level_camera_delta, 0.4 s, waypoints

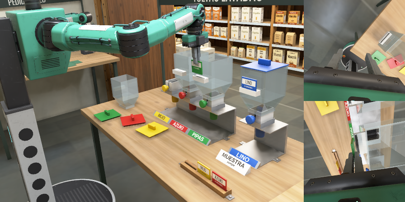R 174 316 1274, 4 100 2, 85 -5 53, 4. L -437 350 1922, 0 100 1, 86 1 -50, 60. Base. Camera 710, -3 36 93, 100 8 0

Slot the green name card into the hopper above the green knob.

R509508505500499500496 L500500500500500500500 B500500500
